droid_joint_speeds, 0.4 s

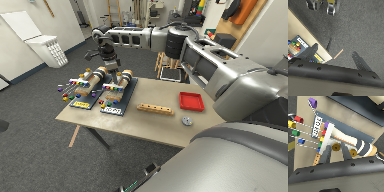R joints 92 20 -93 65 -88 89 -39, 555 -119 955, 0 0 -100, 99 -11 0, 32. L joints -30 126 50 122 -56 85 -125, 334 227 1095, 0 0 -100, 0 100 0, 110. Torso joints 406. Base. Head -31 47. Camera 108 -40 1278, 58 -35 -73, -51 -86 0

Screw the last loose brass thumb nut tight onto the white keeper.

[-0.02, 0.00, 0.04, -0.01, -0.03, 0.02, -2.17, 0.71, 0.00, 0.00, 0.00, 0.00, 0.00, 0.00, 0.00, 0.00, 0.000, 0.000, 0.000, 0.000, 0.00, 0.00]
